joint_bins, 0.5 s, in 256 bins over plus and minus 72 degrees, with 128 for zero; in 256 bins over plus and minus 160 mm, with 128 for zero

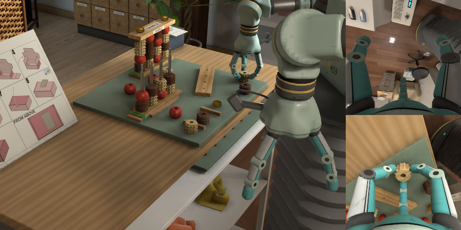R joints 107 127 -116 112 -134 100 60, 120 -608 44, -1 0 -100, 21 98 0, 36, tips 0 -26 146, 22 13 146, -22 13 145. L joints -23 127 28 114 -86 92 -81, 390 357 310, 0 0 -100, 0 -100 0, 142, tips 0 82 147, 71 -41 147, -71 -41 147. Torso joints 427. Base. Camera 731 1064 826, -19 -86 -48, -98 19 3

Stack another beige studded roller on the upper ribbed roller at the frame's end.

125 126 135 130 130 133 128 32 128 141 122 112 118 118 144 119 118 128 128 128 128 128 128 128 255 128 128 128 128 128 128 128 128 128 128 128 128 128
